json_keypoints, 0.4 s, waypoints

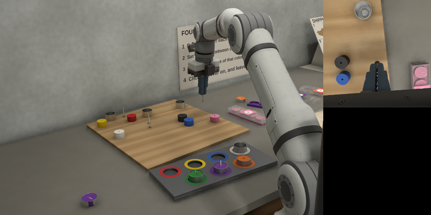R 720 -244 106, 11 0 -99, -1 -100 0, 2. Base. Camera -315 558 529, 81 -48 -35, -53 -84 -6
{"arm": {"points": [706.8, -244.0, 224.9, 719.6, -233.2, 105.6, 719.5, -254.7, 105.6]}, "base": [0.0, 0.0, 0.000]}

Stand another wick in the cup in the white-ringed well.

{"arm": {"points": [569.2, -197.2, 236.5, 581.8, -184.9, 117.2, 581.6, -209.0, 117.1]}, "base": [0.1, 0.0, 0.000]}
